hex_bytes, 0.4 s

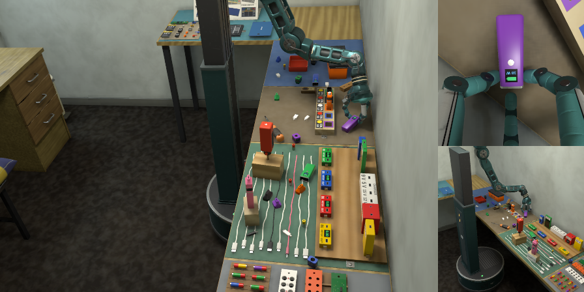R 465 1116 1566, 0 100 0, -15 0 99, 34, tips 0 -25 153, 23 14 152, -21 12 152. Base. Camera 1148, -6 61 79, 99 10 0

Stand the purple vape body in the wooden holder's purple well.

802800624800800800C75800800800800800800800800800800800800
